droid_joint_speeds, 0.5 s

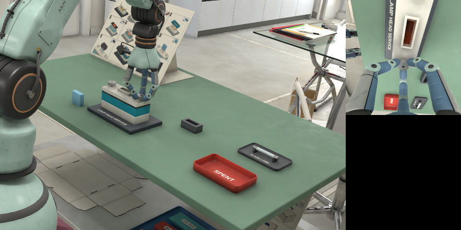R joints -15 24 100 -3 46 39, 466 131 82, 0 0 -100, 93 -37 0, 19, tips 0 -17 146, 15 9 147, -15 9 147. Torso joints 230. Base. Camera -503 -867 629, 68 61 -40, 70 -71 10

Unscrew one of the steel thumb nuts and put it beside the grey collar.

[0.00, 0.00, 0.01, -0.01, -0.01, -2.07, 0.97, 0.000, 0.000, 0.000, 0.000, 0.000, 0.000, 0.000, 0.000, 0.000, 0.000, 0.000, 0.000, 0.000]
